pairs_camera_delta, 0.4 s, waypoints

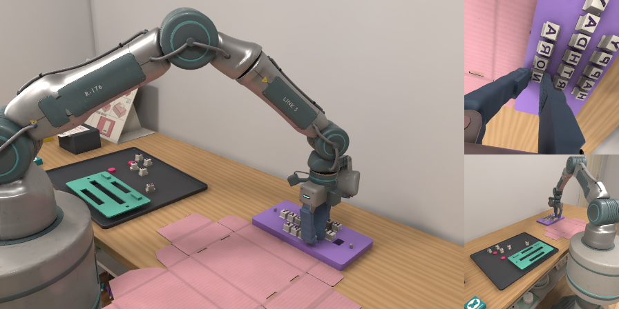R 206 195 1034, -2 93 37, 71 -25 66, 22. Base. Camera 1371, 2 -92 -38

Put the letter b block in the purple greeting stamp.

position x=-21 y=-38 z=+0 rotation rx=+0.0 ry=+0.9 rz=+0.5 grip=+4 | base forward=+0 left=+0 turn_left=+0.0
